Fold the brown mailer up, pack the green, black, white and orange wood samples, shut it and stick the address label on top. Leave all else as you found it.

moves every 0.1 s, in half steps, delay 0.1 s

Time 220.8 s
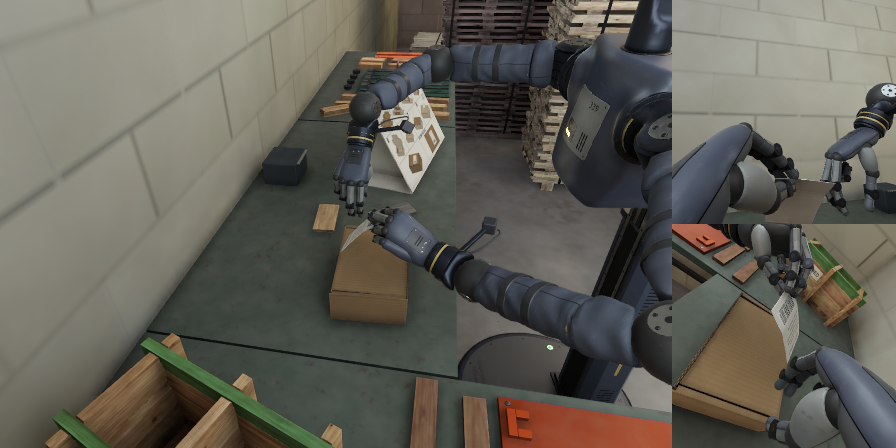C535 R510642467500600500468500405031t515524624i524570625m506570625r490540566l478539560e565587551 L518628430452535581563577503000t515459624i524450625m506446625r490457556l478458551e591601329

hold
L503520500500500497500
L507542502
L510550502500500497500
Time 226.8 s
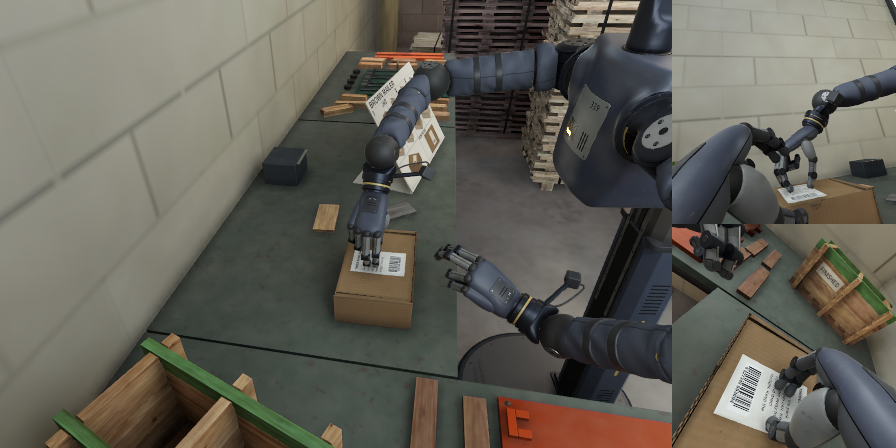C535 R517655437500600500468499405031t515524624i524570625m506569625r490540566l479539559e558592530 L553645414449538577557582497062t515492624i524415625m506415625r490459566l479461559e609596321

R533486495e500476513
R562490492
R549502492
R516512497
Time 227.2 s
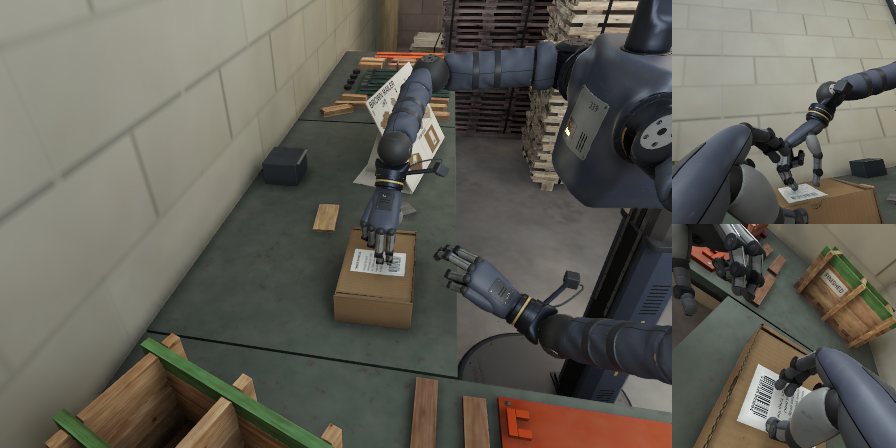C535 R525653436500600500468500405032t515524625i524570625m506570626r490540566l479539559e558588532 L553646414449538578557582497062t515492624i524415625m506415625r490459566l479461559e609597321

R500518500
R497518500
hold
R501504502t500497499i500504500m500504500
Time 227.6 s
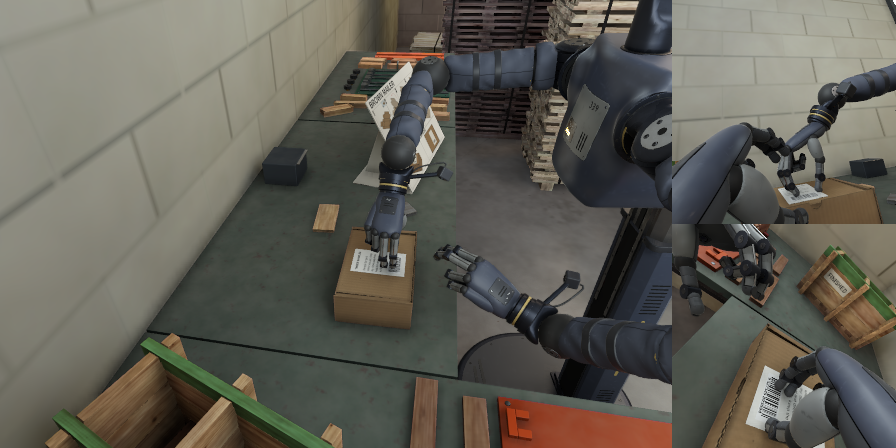C535 R525655436500600500468500405032t515523625i524570625m506570625r490540566l479539559e558589532 L553645414449538577557582497062t515492624i524415625m506415625r490459566l479461559e609596321

R501468504t500487499i500512500m500514500
R505428512t501481499i500515500m500520499
R513420536t500487500m500513500e510450542
R525434563t500495500m500504500
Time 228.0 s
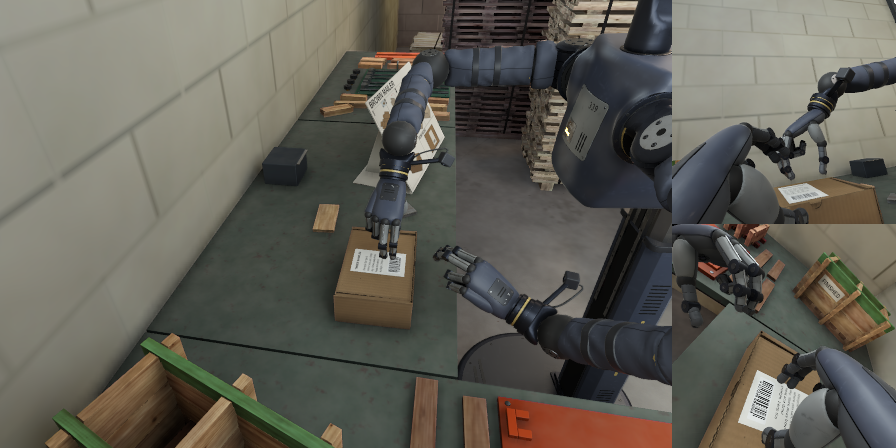C535 R526646438500600500468500405060t515509624i524583625m506586625r490540566l479539559e558586535 L552646414449538578557582497062t515492624i524415625m506415625r490459566l479461559e609597321

R528452581
R529466589t500501500m500498500
R529470589502500499500
R528472581e547482573
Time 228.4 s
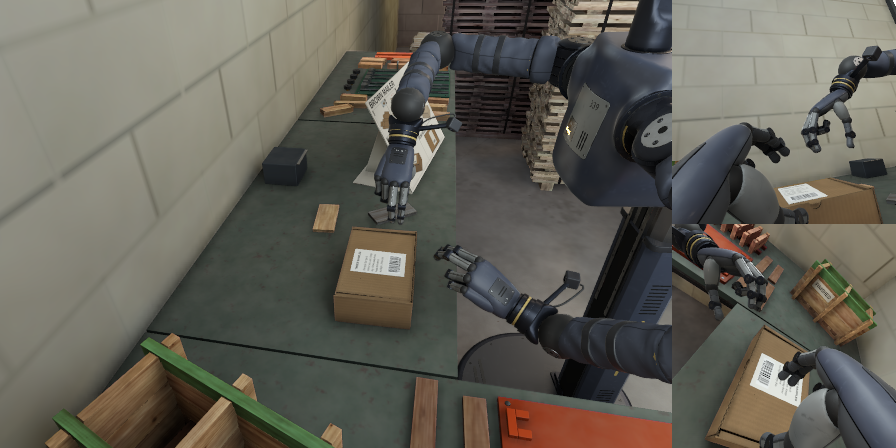C535 R532636456500600500468499405063t515508624i524585625m506586625r490540566l479539559e565579551 L552646414449538578557582497062t515492624i524415625m506415625r490459566l479461559e609596321

R518482548e531484545
R506494516
hold
hold
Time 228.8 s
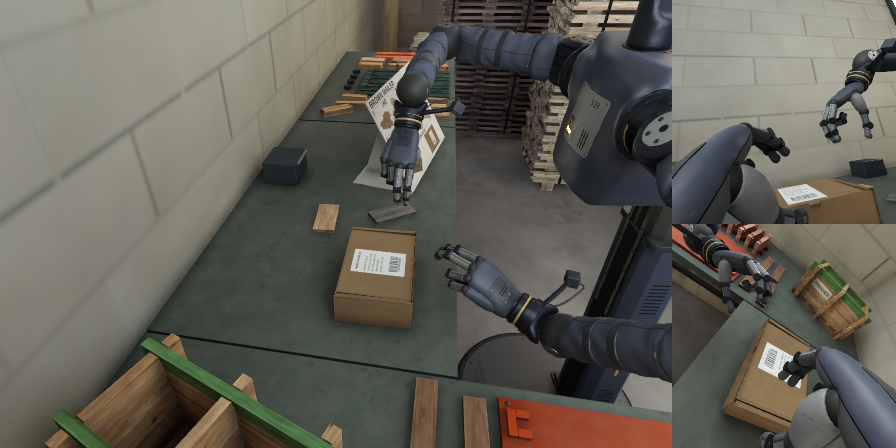C535 R536632465500600500468500405063t515508624i524585625m506586625r490540566l479539559e572576561 L553645414449538577557582497062t515492624i524415625m506415625r490459566l479461559e609596321

hold
hold
hold
R501500502 L503500500
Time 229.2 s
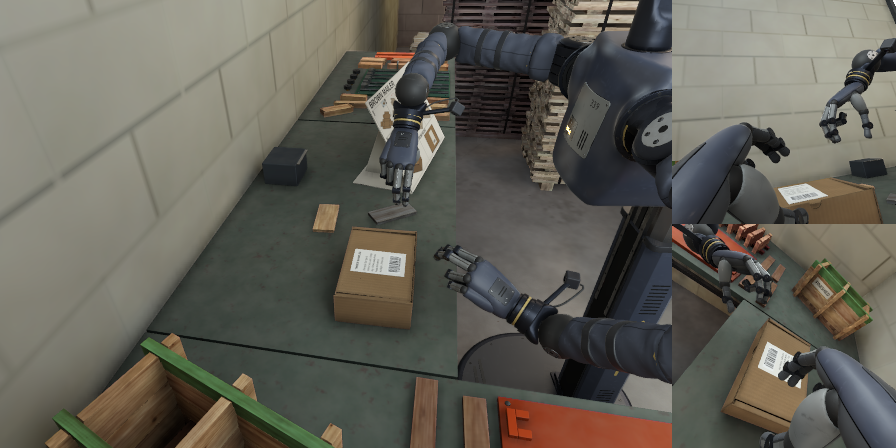C535 R535632465500600500468500405063t515508624i524585625m506586625r490540566l479539559e572576561 L553646414449538577557582497062t515492624i524415625m506415625r490459566l479461559e609596321

L503500500
hold
hold
hold
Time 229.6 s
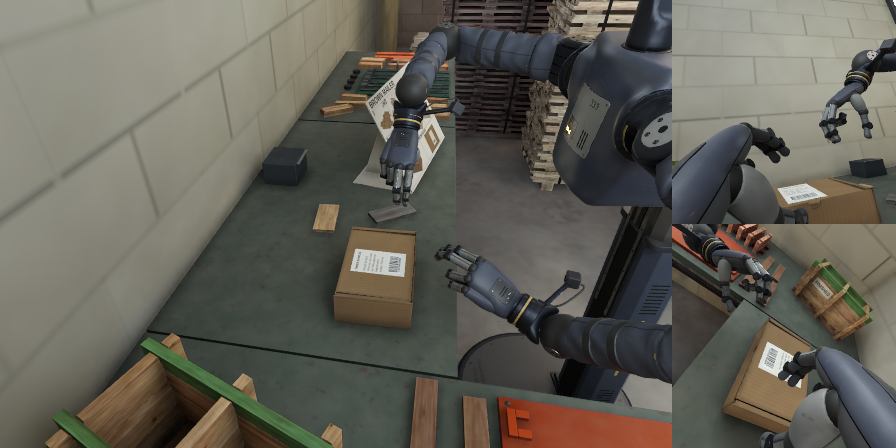C535 R535632465500600500468500405063t515508624i524585625m506586625r490540566l479539559e572576561 L553646414449538577557582497062t515492624i524415625m506415625r490459566l479461559e609596321

hold
hold
hold
hold
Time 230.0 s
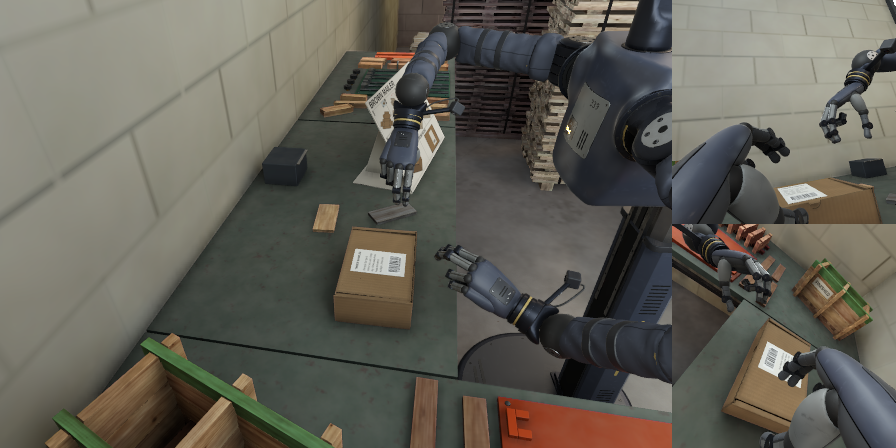C535 R535632465500600500468500405063t515508624i524585625m506586625r490540566l479539559e572576562 L553646414449538577557582497062t515492624i524415625m506415625r490459566l479461559e609596321

hold
hold
hold
hold
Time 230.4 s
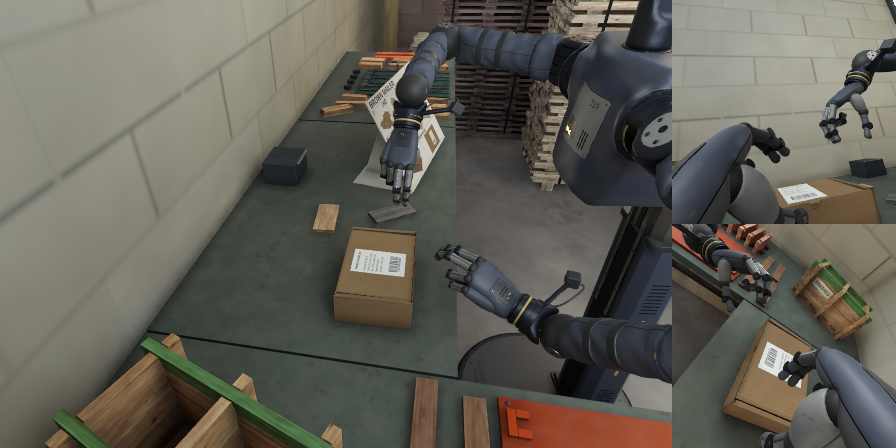C535 R535632465500600500468500405063t515508624i524585625m506586625r490540566l479539559e572576561 L553646414449538577557582497062t515492624i524415625m506415625r490459566l479461559e609596321

done
